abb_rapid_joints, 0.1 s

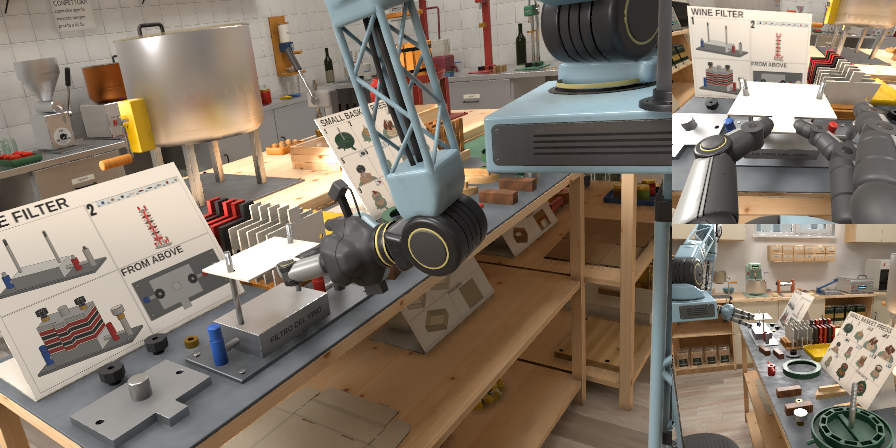R joints -64 57 9 133 77 -83 98, 437 351 141, 95 -14 -29, -15 -99 0, 25, tips 0 -26 175, 30 99 175, 0 23 178, -30 100 175. Torso joints 659. Base. Camera -110 1036 472, 54 -79 -30, -84 -52 -13
MoveAbsJ [-64.2,56.6,9.4,133.1,77.1,-83.0,97.6], vmax, fine, tool0;
g_MoveTo 25.3;
Set_thumb [0.0,-26.0,174.9];
Set_index [30.3,98.7,175.3];
Set_middle [0.0,22.7,177.5];
Set_ring [-30.3,99.5,174.8];
Set_torso [659.1];
Set_base [0.0,0.0,0.0];

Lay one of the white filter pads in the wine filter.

MoveAbsJ [-64.5,61.6,8.9,130.6,76.2,-83.7,100.0], vmax, fine, tool0;
g_MoveTo 10.4;
Set_thumb [0.0,-5.5,167.2];
Set_middle [0.0,-9.4,162.6];
Set_ring [-30.3,99.4,174.9];
